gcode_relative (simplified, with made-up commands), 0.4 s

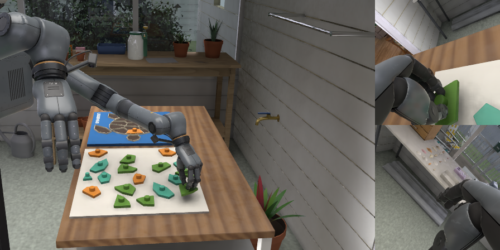R 739 -431 1230, 0 0 -100, 69 -72 0, 96, tips 17 -13 122, 29 106 123, 6 107 125, -18 107 121. L 750 179 864, 0 0 -100, -89 45 0, 12, tips 17 -33 123, 25 -63 125, 6 -60 124, -13 -40 59. Base. Camera 1223 -1010 1560, -35 87 -35, 92 39 4

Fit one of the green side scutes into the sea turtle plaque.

T2 G91 G1 X-13.4 Y17.1 Z12.8 A0.0 B0.1 C3.5 S0.0
T2 M100 (ring) -0.1 -1.3 -1.2
